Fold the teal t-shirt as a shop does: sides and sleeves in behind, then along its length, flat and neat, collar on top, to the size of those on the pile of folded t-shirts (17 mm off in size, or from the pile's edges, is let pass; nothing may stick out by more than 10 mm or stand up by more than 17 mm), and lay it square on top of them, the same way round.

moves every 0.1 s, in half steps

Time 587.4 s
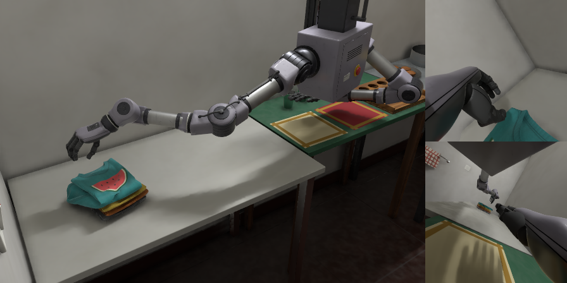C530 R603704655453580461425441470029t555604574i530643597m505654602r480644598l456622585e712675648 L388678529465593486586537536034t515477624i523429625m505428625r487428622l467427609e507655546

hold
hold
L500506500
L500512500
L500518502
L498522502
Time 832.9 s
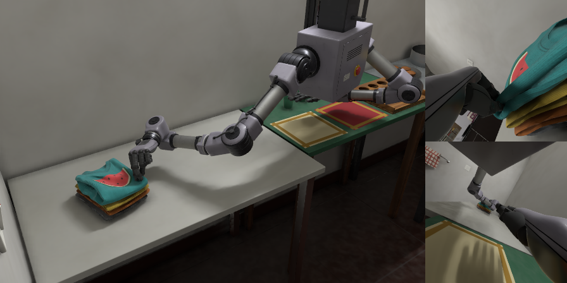C530 R603704655453580461425441470029t555604574i530643597m505654602r480644598l456622585e712675648 L436696521507572431541562567000t514463625i521448626m505451627r488457556l472460551e520673543

L506500496
L504500494
L504500496
L504500498
hold
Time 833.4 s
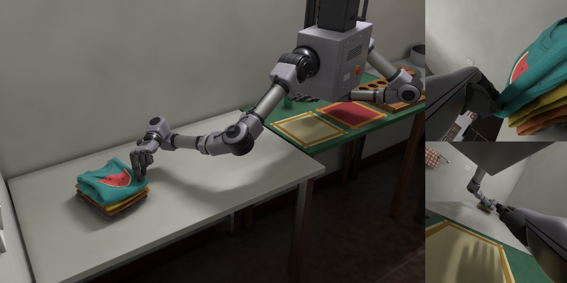C530 R603704655453580461425441470029t555604574i530643597m505654602r480644598l456622585e712675648 L437695520507572430541562567000t514463625i521448626m505451627r488457556l472460551e521671541

hold
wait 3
L500498498t506461479i498522489m500519487r500500501l500500501
L498498496t503479490i499508496m500505494r500502504l500501504
L498498494t501501498i501492499m500489498r500502507l500501506
L498498496t500510499i501487499m500483499r500500507l500500506
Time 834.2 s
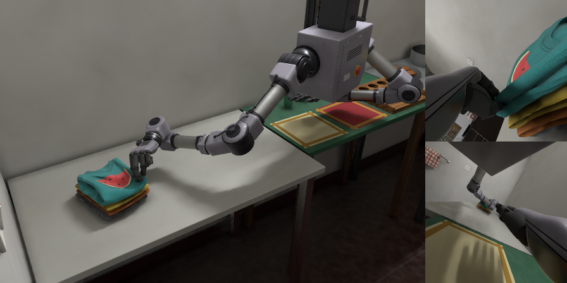C530 R603704655453580461425441470029t555604574i530643597m505654602r480644598l456622585e712675648 L437695519507572431541561568003t515462623i521444626m505444625r489459561l473461555e521670541

L498496496t500513501i501486499m500484500r500501506l500501505
Lt500511501m500491501r500501504
L498498496t500504500i500497500m500498500
L498498496t500499500i500501500m500501500
L498498496t500499500
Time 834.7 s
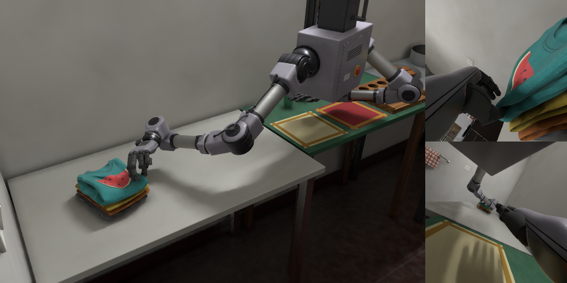C530 R603704655453580461425441470029t555604574i530643597m505654602r480644598l456622585e712675648 L436694518507572431541562567025t515473624i522433625m505433625r489460566l473462559e521669540

L500498498m500501500
L508498505
L517498515
L519498519
L515496517
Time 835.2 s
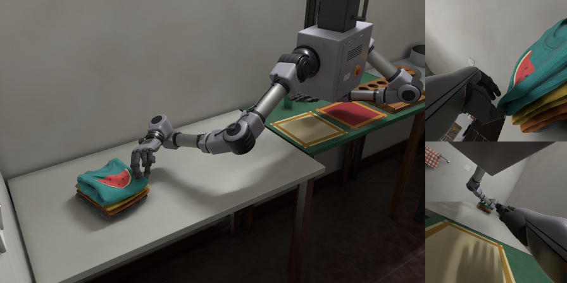C530 R603704655453580461425441470029t555604574i530643597m505654602r480644598l456622585e712675648 L439694521507572430541562567024t515473624i522434625m505433625r489460566l473462559e522668538

L507490514502500498500
L497484512504500498500
L491476513504498498500
L489470515504498496500
L489468517506498496500
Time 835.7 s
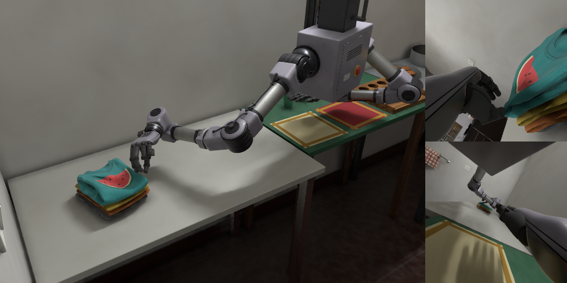C530 R603704655453580461425441470029t555604574i530643597m505654602r480644598l456622585e712675648 L438688524509573433542558569024t515473624i522434625m505434625r489460566l473462559e520667539

L489468519506498498500
L489476519506500500500
L487486517508502501500
L485492515508506503500
L485494515510506503500
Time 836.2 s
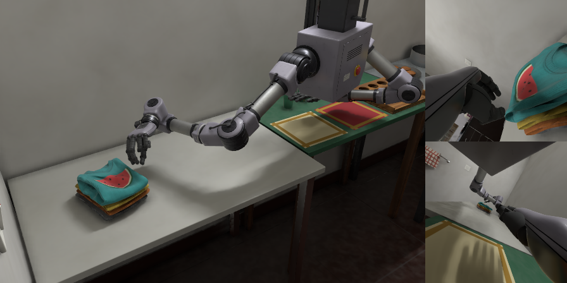C530 R603704655453580461425441470029t555604574i530643597m505654602r480644598l456622585e712675648 L435684529507578438543554572024t515473624i522434625m505434625r489460566l473462559e517666542

L483494513510506505500
L479494513510506505500
L475494512510508505500
L475496510510508505500
L472496508510508505500
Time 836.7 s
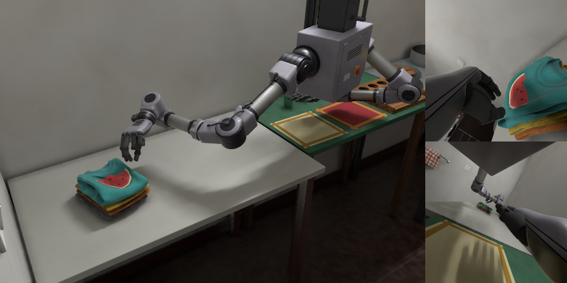C530 R603704655453580461425441470029t555604574i530643597m505654602r480644598l456622585e712675648 L429683532500584445545549575024t515473624i522434625m505434625r489460566l473462559e515665543

L470496506510506505500
L468496506510506505500
L468496506510506505500
L468496504508508505500
L468498502508508505500
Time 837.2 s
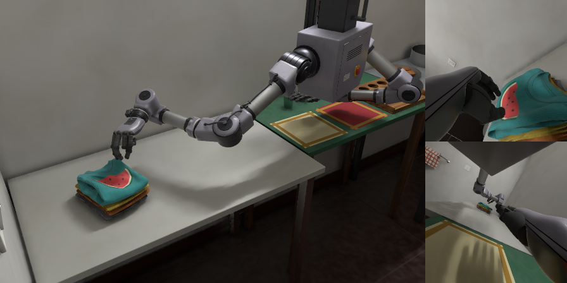C530 R603704655453580461425441470029t555604574i530643597m505654602r480644598l456622585e712675648 L420682534494588453548544576024t515473624i522434625m505434625r489460566l473462559e512666547

L466498502508506505500
L466498502508506503500
L466498502508506503500
L468498500508506505500
L470500500506504506500
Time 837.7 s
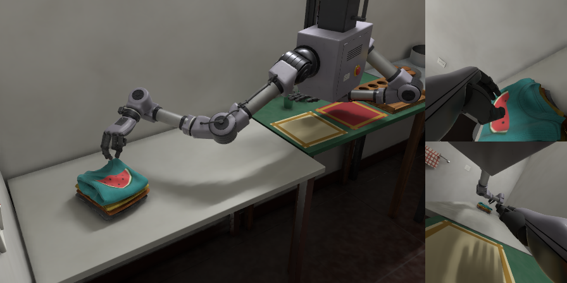C530 R603704655453580461425441470029t555604574i530643597m505654602r480644598l456622585e712675648 L412682534488591461550540577024t515473624i522434625m505434625r489460566l473462559e508667554

L472500500506504504500
L474500500506504504500
L476498500504504504500
L486498499
hold
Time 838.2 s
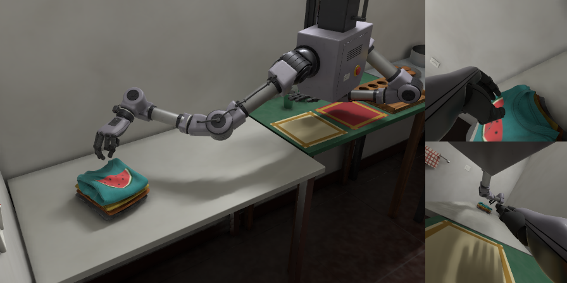C530 R603704655453580461425441470029t555604574i530643597m505654602r480644598l456622585e712675648 L406682534485592465551538577024t515473624i522434625m505434625r489460566l473462559e505667559

hold
hold
Lt504498500i500496501m500499500
Lt527487498i502476501m500487504r500501507l500501502
L500500500502500500500t546467486i505452493m500460504r500494531l501502514
